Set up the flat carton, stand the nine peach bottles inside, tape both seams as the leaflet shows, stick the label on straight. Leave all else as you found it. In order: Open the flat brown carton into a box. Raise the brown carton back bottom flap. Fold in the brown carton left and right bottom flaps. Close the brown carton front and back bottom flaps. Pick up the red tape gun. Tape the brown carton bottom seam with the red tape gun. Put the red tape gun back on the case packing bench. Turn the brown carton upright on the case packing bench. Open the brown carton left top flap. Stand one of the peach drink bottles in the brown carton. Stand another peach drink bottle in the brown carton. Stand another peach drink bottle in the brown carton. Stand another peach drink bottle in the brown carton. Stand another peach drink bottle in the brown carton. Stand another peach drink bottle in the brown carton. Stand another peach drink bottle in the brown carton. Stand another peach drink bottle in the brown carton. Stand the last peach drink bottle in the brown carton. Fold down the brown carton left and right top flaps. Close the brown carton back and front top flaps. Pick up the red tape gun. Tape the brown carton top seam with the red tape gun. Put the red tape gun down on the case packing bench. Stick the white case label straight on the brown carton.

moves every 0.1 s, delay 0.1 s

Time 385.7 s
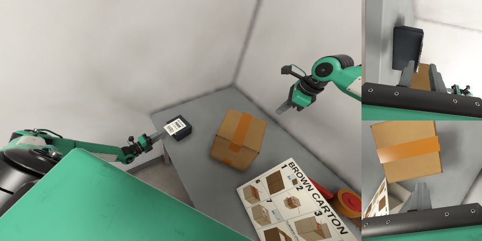C550 R601617358482598511551500586000e643559265 L476683379580500561500400500030e379611316 E526550

L519499513
L514499509
L509498507
L505498502
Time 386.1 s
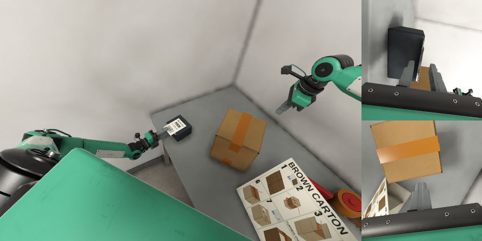C550 R600617358482598511551500586000e643559264 L483683385580500561500400500030e384615319 E526550

hold
L500499499
hold
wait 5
L499498499500500500470
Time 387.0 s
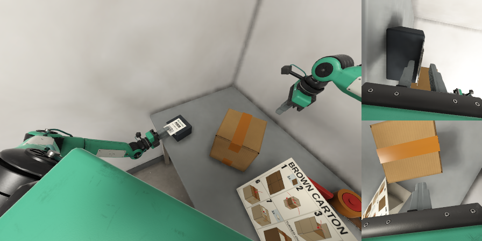C550 R600617358482598511551500586000e643559265 L484683385580500561500400500030e385616319 E526550

hold
hold
L501498498500500500500
hold
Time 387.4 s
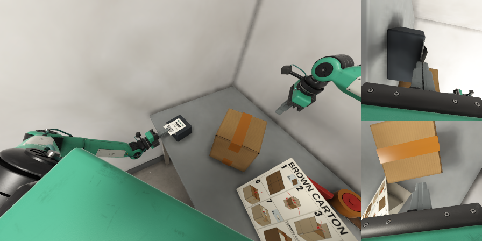C550 R600617358482598511551500586000e643559264 L483683385580500561500400500000e385615319 E526550

hold
L498497497
L495495494
L490492490
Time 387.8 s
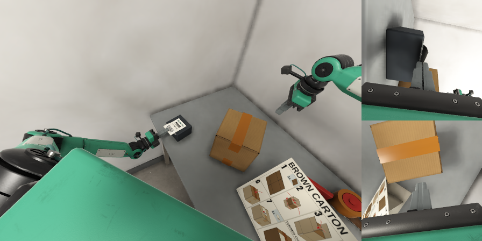C550 R600617358482598511551500586000e643559264 L483683385580500561500400500000e384615319 E526550

L485489488
L483480487
L483470486
L486459488
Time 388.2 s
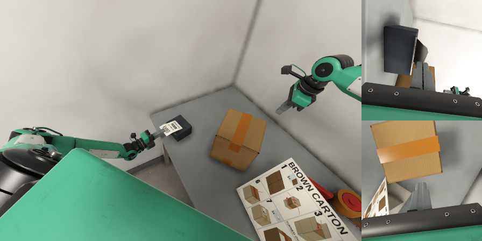C550 R600617358482598511551500586000e643559264 L477678381579501561500400501000e378609317 E526550

L491455491
L496470494
hold
L501498499501501500500
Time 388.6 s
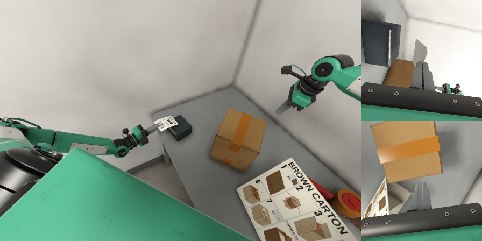C550 R601617358482598511551500586000e643559265 L473662377579501561500400501000e369596316 E526550

L501499500
hold
L500495498
L500473498
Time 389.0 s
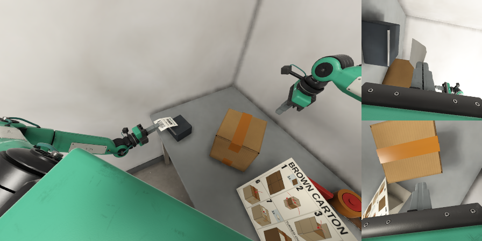C550 R601617358482598511551500586000e643559265 L473662377580501560500400500000e369596315 E526550

L500450499
L501441499
L503440500
L507441505
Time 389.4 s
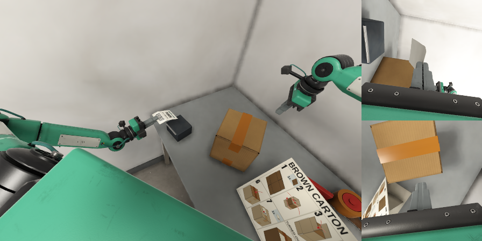C550 R601617358482598511551500586000e643559265 L473644377580501561500400500000e364583315 E526550

L512443512
L519448519
L524453524
L528458529e511512514
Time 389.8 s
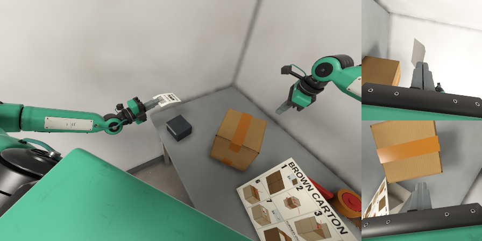C550 R601617358482598511551500586000e643559265 L478620383579501561500400500000e362572315 E526550

L532463532
L538467530500499500500
L542473523499498500500
L549485508499495501500
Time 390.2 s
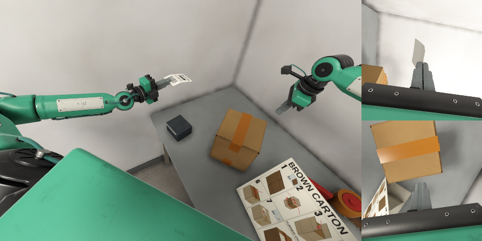C550 R601617358482598511551500586000e643559265 L492603397579501561500400501000e368579323 E526550

L552498492498493502500e540510539
L551510479497492503500e543503540
L547517471498491503500e547500539
L545520467498491502500e554499539
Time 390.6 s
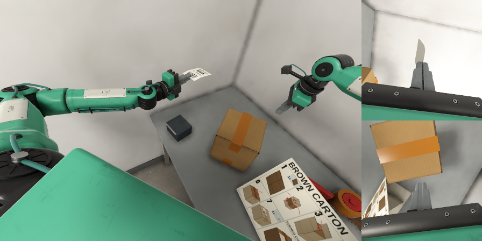C550 R600617358482598511551500586000e643559264 L512600397575503567501400503000e384583339 E526550

L544520467497491502500e561498538
L544520467497492502500e570495536
L545520466497492502500e578491533
L544520467498491502500e587489527
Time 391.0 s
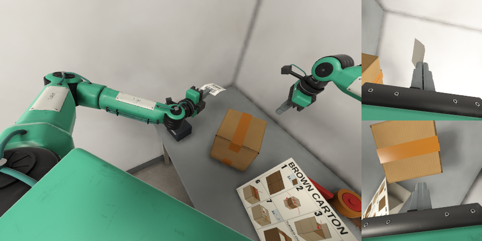C550 R600617358482598511551500586000e643559264 L534611382564508576504400507000e410582355 E526550

L543520467498491502500e593486519
L542522468497491502500e586497508
L538526471497492502500e571516496
L524540479498494502500
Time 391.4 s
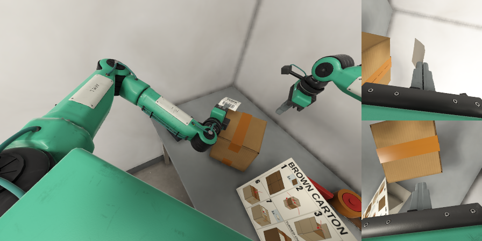C550 R600617358482598511551500586000e643559264 L550618370555511583506401510000e448579363 E526550

L510548490499496501500
L501532497
hold
L498500499
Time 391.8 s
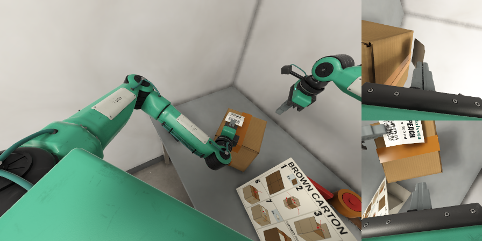C550 R600617358482598511551500586000e643559264 L560636363547514587507401512000e462590359 E526550

hold
hold
hold
hold
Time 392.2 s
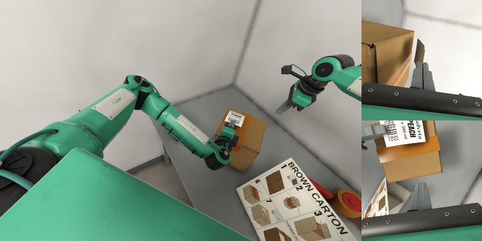C550 R600617358482598511551500586000e643559264 L560637363548514587507401512000e462590359 E526550

L498499500
hold
hold
hold
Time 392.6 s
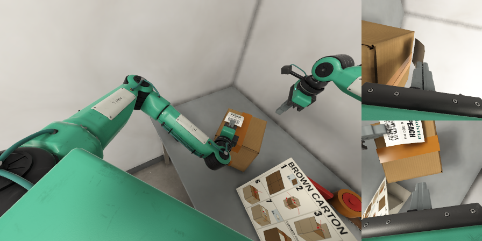C550 R600617358482598511551500586000e643559264 L559637363548514587507401513000e461590359 E526550

R483509509500499500500 L499507499
R467519519 L499514498
R460523523 L498515498
R461522522500499500500e474510530 L497511498
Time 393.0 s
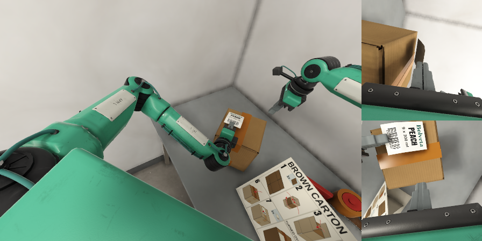C550 R593621362482598511550500587000e638562271 L559640363548514587507401512000e461592358 E526550

R462522521 L497509496
R463521521500499499500 L498506496
R462522521500499500500 L499503497
R465523519500499500500
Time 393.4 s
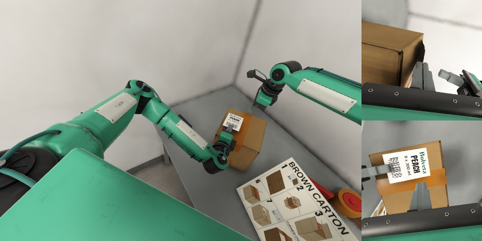C550 R579630371482598510549500587000e627566283 L559643361548514587507401513000e462595357 E526550

R478525511e477513515
R493527503
R501523499501500500500
R501518498
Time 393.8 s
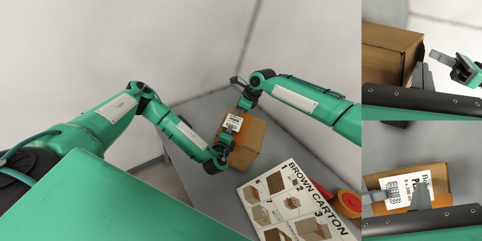C550 R568642378482598509548501588000e617573289 L559645361548514587507401513000e463595356 E526550

R500512498
R499508499
R500506499 L499499499
hold
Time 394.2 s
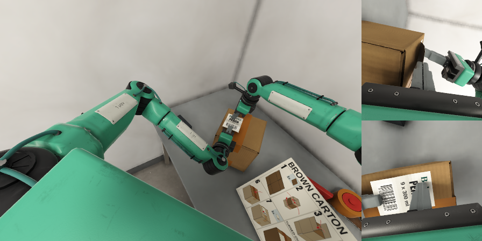C550 R568648378482598510548500588000e616576290 L559645361548514587507401512000e462595357 E526550

hold
L499499499500500500516
L499498499
L498498498
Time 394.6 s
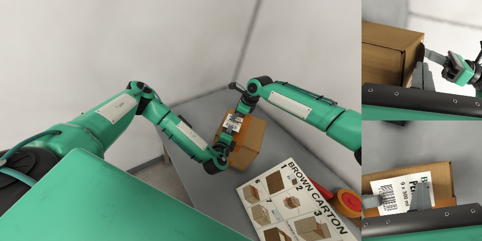C550 R568649378482598510548500588000e617576290 L559645362548514587507401512008e462595357 E526550

L497498495
L492496486
L488494478
L483491469
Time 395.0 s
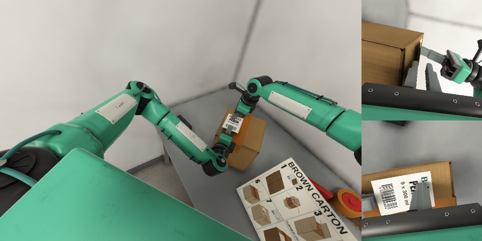C550 R568649378482598510548500588000e617576290 L558644360548514587507401512016e462595357 E526550

R499504499 L480488464
R499498497 L480483465
R497492494 L484481471
R491489483 L490487482
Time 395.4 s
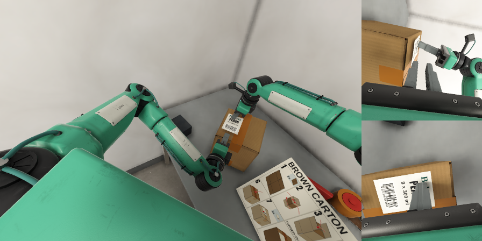C550 R568648378482598509548500588000e617576290 L549639344548515587507401513016e461597356 E526550

R486491474e513493491
R489501479e507498495
R494510490e500505499
R498511497
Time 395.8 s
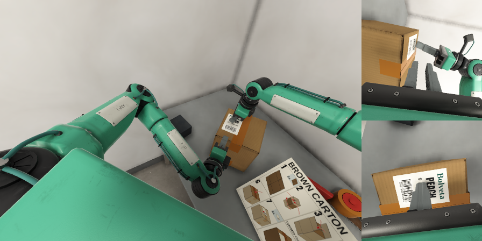C550 R563646370482598510548500588000e621574287 L547636340548514587507401512016e461598356 E526550

R500507499
R500505499
R500504498
R499498497
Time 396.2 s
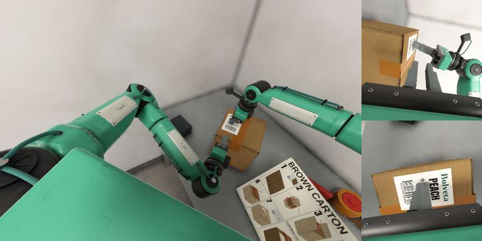C550 R563648370482598510548500588000e621575287 L547636340548514587507401512016e462598356 E526550

R497492493
R491489483
R486492474
R489502479
